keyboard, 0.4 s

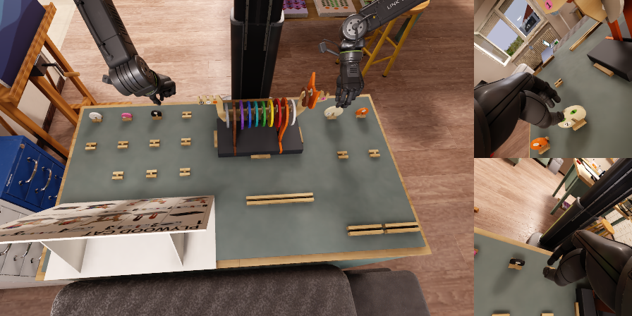R -218 590 497, -8 100 -5, 31 7 95, 0, tips 13 30 103, 14 47 104, 5 37 61, -8 34 54, -18 33 49. L 327 622 524, 1 98 -19, -6 19 98, 16, tips 13 -25 105, 20 -53 106, 5 -53 106, -8 -34 55, -19 -34 49. Base. Camera 710, 1 89 46, 100 -1 0

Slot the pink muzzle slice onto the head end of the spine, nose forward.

R> a78 f38 w10 q14 j2 z6 thumb -1 -4 2 index -1 4 1 middle 0 0 2 ring 0 -1 2 little 0 0 1
